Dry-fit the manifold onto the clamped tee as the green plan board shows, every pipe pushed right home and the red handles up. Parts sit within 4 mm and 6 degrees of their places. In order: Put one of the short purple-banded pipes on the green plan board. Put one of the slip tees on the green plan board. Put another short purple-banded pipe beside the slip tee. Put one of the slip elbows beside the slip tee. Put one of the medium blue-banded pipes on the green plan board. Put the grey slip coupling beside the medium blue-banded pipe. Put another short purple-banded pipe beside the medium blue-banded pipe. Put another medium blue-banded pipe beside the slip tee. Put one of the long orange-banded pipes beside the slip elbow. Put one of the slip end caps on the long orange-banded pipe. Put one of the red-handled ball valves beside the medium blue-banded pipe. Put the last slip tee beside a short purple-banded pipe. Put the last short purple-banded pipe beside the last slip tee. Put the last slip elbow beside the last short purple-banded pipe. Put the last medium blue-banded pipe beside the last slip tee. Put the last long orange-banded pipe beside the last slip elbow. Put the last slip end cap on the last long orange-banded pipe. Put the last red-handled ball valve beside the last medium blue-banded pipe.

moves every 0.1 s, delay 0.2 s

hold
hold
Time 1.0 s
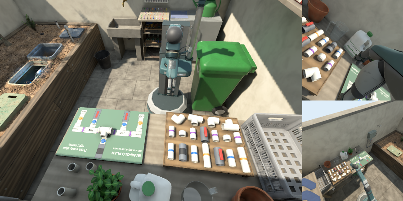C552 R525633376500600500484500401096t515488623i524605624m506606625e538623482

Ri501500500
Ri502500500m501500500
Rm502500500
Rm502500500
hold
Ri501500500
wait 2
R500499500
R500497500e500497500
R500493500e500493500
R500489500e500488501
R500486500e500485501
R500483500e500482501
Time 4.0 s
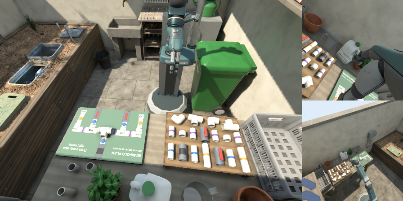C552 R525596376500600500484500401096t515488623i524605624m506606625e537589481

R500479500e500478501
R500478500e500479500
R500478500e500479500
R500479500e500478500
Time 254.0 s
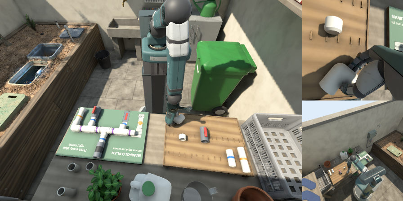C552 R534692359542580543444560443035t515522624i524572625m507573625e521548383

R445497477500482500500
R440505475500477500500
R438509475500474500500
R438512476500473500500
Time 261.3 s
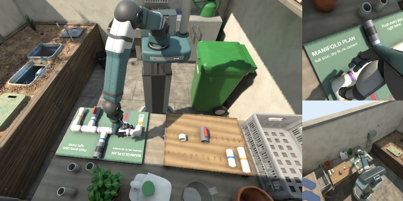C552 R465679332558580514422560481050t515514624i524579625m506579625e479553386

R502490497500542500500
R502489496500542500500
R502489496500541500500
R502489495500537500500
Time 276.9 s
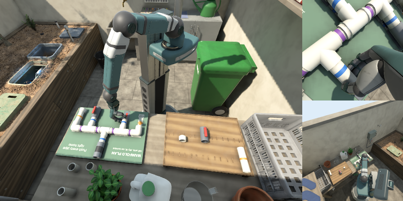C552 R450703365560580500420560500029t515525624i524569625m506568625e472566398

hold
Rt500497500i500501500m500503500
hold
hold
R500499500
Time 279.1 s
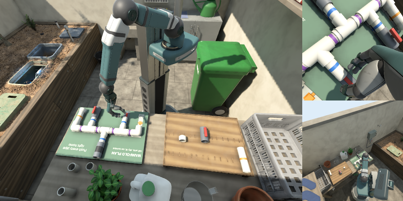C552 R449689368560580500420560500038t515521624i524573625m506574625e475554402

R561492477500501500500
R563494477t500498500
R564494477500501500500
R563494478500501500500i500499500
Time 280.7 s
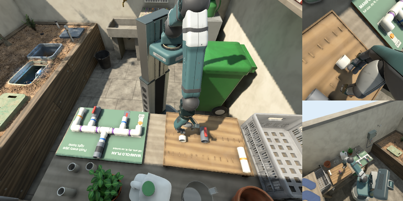C552 R551678331560580496420560506036t515521624i524572625m506573625e538544384

R563494477500501500500
R563494477500502500500
R563495477
R562495477
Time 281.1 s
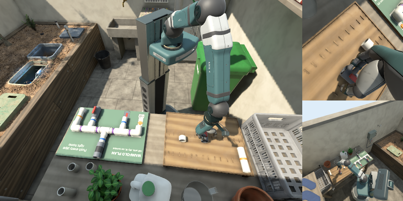C552 R577675322560580495420560508036t515521624i524572625m506573625e552550383

R559496479499501500500
R551499482
R541503485
R527507489
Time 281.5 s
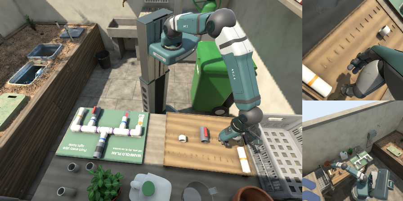C552 R603673313560580494420560509036t515521624i524572625m506573625e565562382

R515510494
R506508497
hold
hold
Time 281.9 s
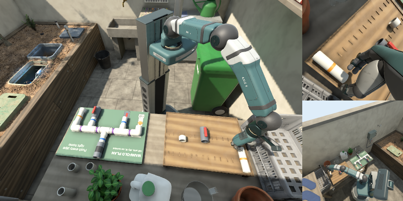C552 R616676308560580494420560509036t515521624i524572625m506573625e571573381

hold
hold
R500514496
R500527492
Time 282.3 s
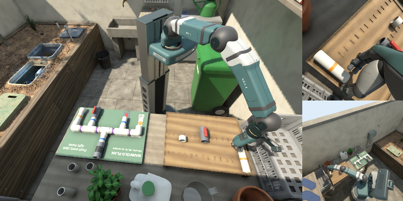C552 R617677308560580493421560509036t515521624i524572625m506573625e571574381

R500532492
R500527494
R501520498
R503515499
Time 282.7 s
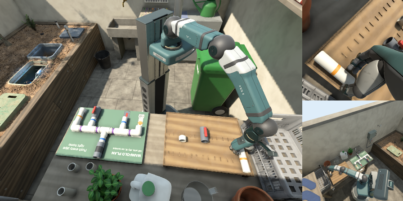C552 R617685306560580493421560509036t515521624i524572625m506573625e571584379

R504510499500502500500
R504506499500503500500
R505502499499505500500
R506501499500507500500
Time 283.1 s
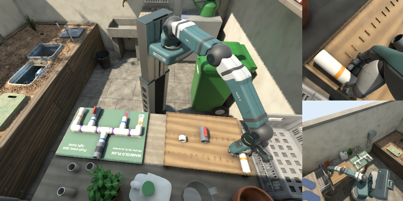C552 R618692305560580493421560510036t515521624i524572625m506573625e572592378

R505502499500506500500
R502502499500503500500
R500502500
hold
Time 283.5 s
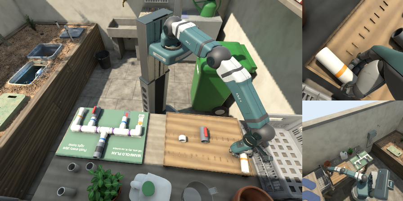C552 R620693304559580488422560516036t515521624i524572625m506573625e573595379

Rm500500501
R501501500
Ri500501500
Rm500501500
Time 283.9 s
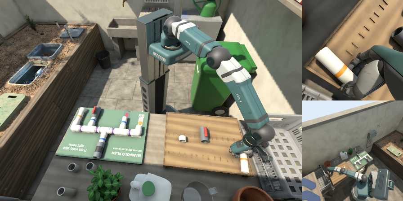C552 R619693304559580487422560517036t515521624i524572625m506572625e573595379

hold
Rt500503500i500496500m500496500
Rt500505500i500495500m500495500
Ri500495500
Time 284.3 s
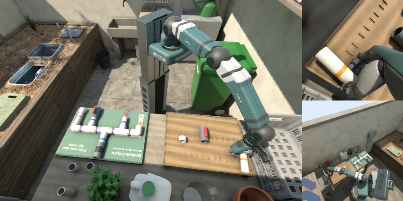C552 R619693304559580488422560517036t515521624i524573625m506572625e573595379

Rt500504500i500499500m500495500
Rt500502500i500498500m500499500
Rt501510498i499494499m500496498
Rt501517496i499491498m500493497
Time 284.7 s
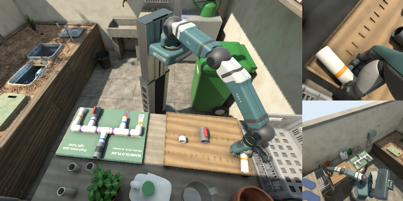C552 R620694304559580487422560517030t515524625i524570626m506568626e573595379

Rt502520494i499490497m500491496
Rt502520494i499489497m500490497
Ri499489497
R500499500m499490497
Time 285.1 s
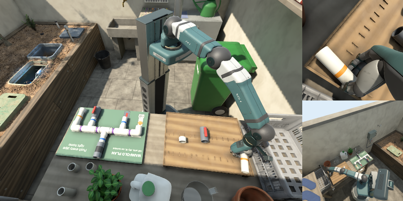C552 R620694304559580487422560517027t515526624i524568626m507567625e573595379

R500498500
R500497500
hold
hold
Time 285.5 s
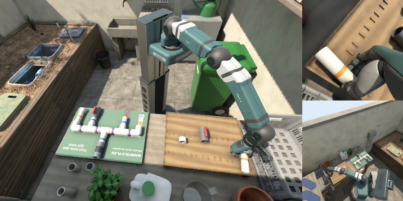C552 R620693304559580487422560517027t515526624i524568625m506567625e573595379

hold
R500490500
R499478501
R493465504
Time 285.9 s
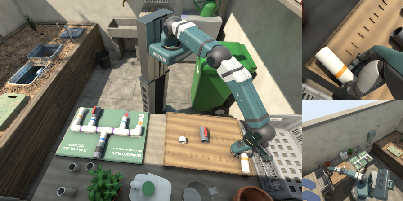C552 R620693304559580487422560517027t515526624i524568625m506567625e573594379

R484459508
R469462515500499500500
R455472523
R446485528500498500500
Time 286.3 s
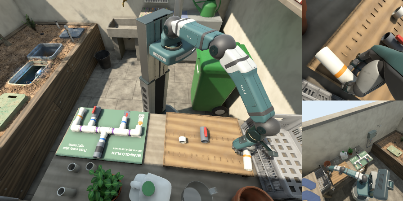C552 R617680306559580487422560517027t515526624i524568625m506567625e571579380

R443495530
R442502530501498500500
R442503530501497501500
R443504530501497500500
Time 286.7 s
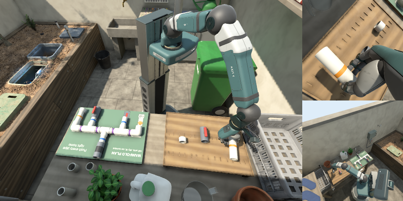C552 R596673316559579488422561515027t515526624i524568625m506567625e561556383

R443503530501498500500
R443503530501498500500
R443503530501497500500
R443504529500497500500
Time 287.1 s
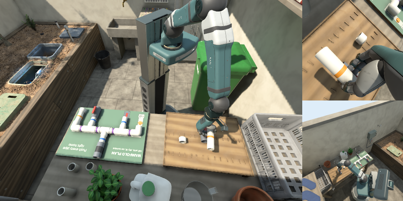C552 R572674329560580490421560512027t515526624i524568625m506567625e549545386

R443504529500497500500
R443503530500497500500
R443503530501497500500
R443503529501498500500
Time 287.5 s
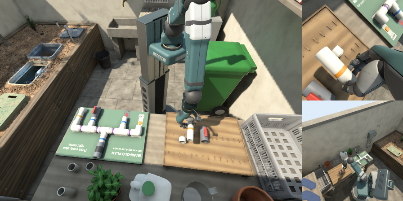C552 R548676341560580493421560509027t515526624i524568625m506567625e536539389

R443503529500498500500
R443503529500498500500
R443504530500497500500
R443504529
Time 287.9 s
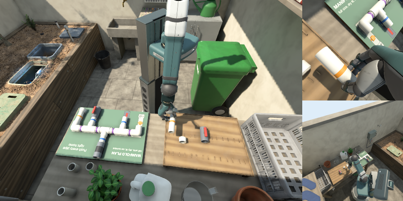C552 R524677353560580495420560506027t515526624i524568625m506567625e521536392

R443504529500498500500
R443507529500498500500
R444512528500498500500
R451523523500498500500
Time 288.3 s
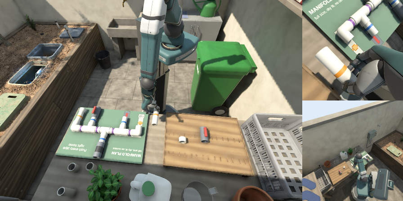C552 R500678365560580497420560503027t515526624i524568625m506567625e505536397

R460533517
R474539510500499500500
R486538504
R495531500
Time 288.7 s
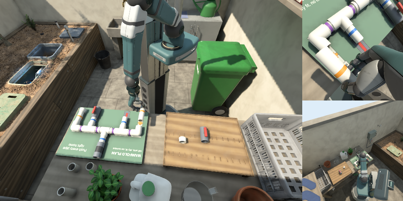C552 R479687376560580499420560502027t515526624i524568625m506567625e488543400

R499521499
R501511499
hold
hold
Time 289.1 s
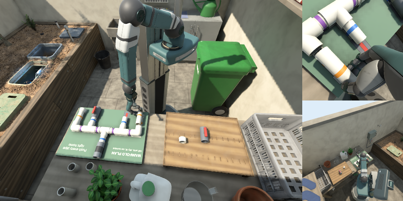C552 R476700376560580500420560501027t515526624i524568625m506567625e481555396

hold
R501502496500499500500
R502505493500497500500
R502505493
R501503494
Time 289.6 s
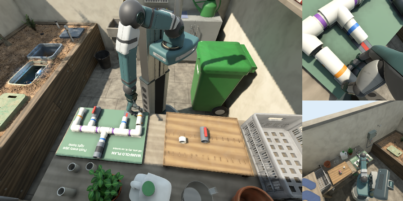C552 R476701376560580499420560501027t515526624i524568625m506567625e481556395

R500500496
R500499497
R499499498
R499500498
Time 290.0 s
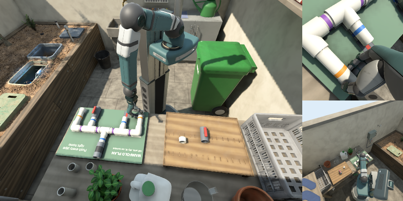C552 R477703373560580501420560499027t515526624i524568625m506567625e482558394

R499500498
hold
R500500498
R500500497
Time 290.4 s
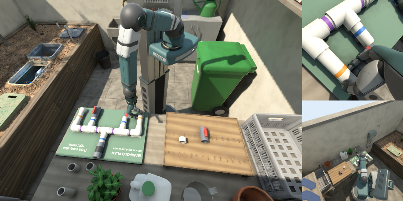C552 R476703372560580501420560499027t515526624i524568625m506567625e482558393

hold
R500500499
hold
hold
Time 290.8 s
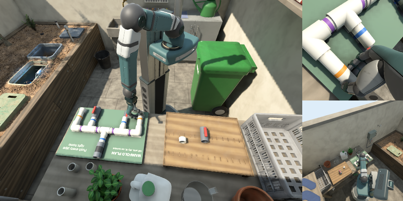C552 R476703371560580501420560499027t515526624i524568625m506567625e482558393

R501500497500501500500
R502500494500502500500
R502499493
R501499494500501500500
R500500496
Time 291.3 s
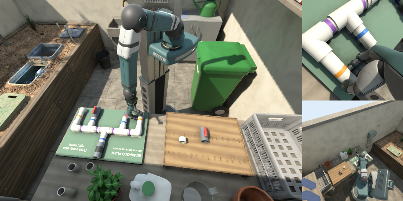C552 R477703370560580500420560500027t515526624i524568625m506567625e483558392

R500500498
R500500499
R500500499
R500500499
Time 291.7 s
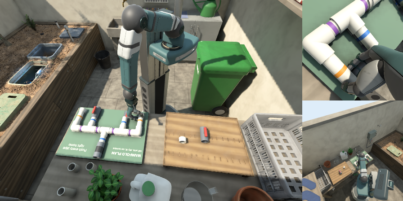C552 R477703368560580500420560501027t515526624i524568625m506567625e484559392

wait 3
Rt501510498i499494499m500495498
Rt499500500i500499500m500499500
Rt500498500i500502500m500502500
Rt500496500i500504500m500504500
Rt500495500i500506500m500507500
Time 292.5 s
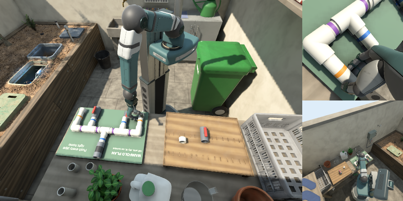C552 R477703368560580500420560501028t515525624i524569626m506567625e484559392

Rm500506500
Rt500498500i500502500
Rm500501500
hold
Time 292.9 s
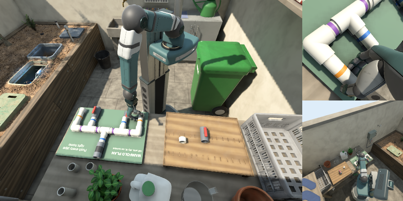C552 R477703368560580500420560501039t515520624i524574626m506573625e484559392

R500499500
R499498500
R499497500
R498495501
R496493501
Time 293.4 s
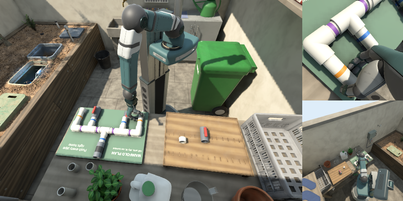C552 R477702368560580499420560501040t515519624i524574626m506575625e484558392

R494489501
R493486503
R495483506
R497482509
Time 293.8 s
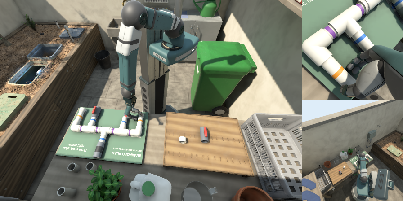C552 R475698368560580499420560501040t515519624i524574626m506575625e484556393

R499486509
R500493505
hold
hold
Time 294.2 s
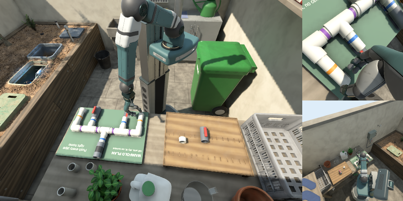C552 R474692372560580499420560501040t515519624i524574626m506575625e484550397

R508498494500501500500t500497500i500503500m500503500
R517495489
R529493481
R538491475500501500500
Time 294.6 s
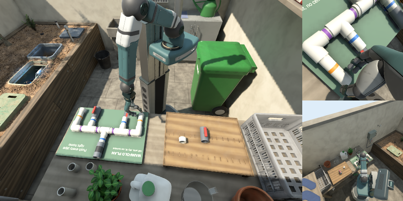C552 R476692370560580499420560501042t515518624i524576626m506576625e485549397

R546488469500502500500
R551487466500503500500
R553487466500503500500
R552486465500503500500
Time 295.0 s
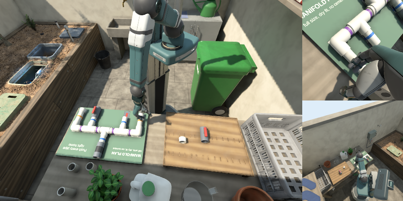C552 R492687359560580498420560503046t515517624i524577626m506577626e496546392

R552487465500502500500
R552487465500502500500
R551487466500502500500
R548488468500502500500
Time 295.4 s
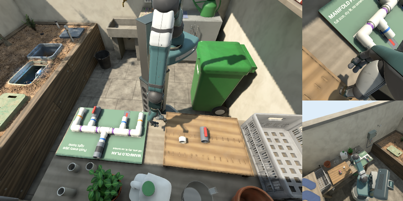C552 R514682345560580496420560506046t515517624i524577626m506577626e513543387

R541489473500502500500
R533491477
R524494483499501500500
R517496489
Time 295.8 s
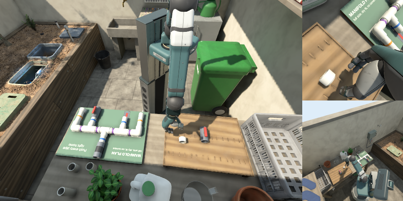C552 R533677332560580494421560508046t515517624i524577626m506577626e526544385

R508498495
R502499498
hold
hold
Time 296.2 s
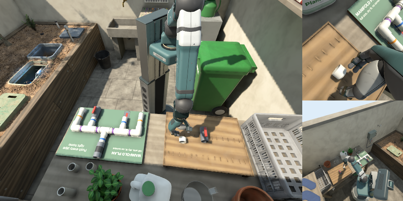C552 R539676328560580493421560509046t515517624i524577626m506577626e531544384

R500514497
R499528493500501500500
R499532493
R500527495
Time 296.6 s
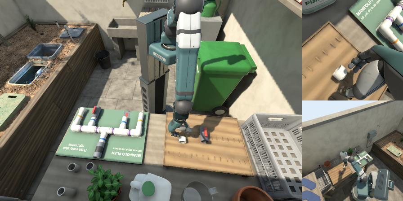C552 R539679327560580493421560509046t515517624i524577626m506577625e531546383

R501520498
R502515500
R503510499
R503508499
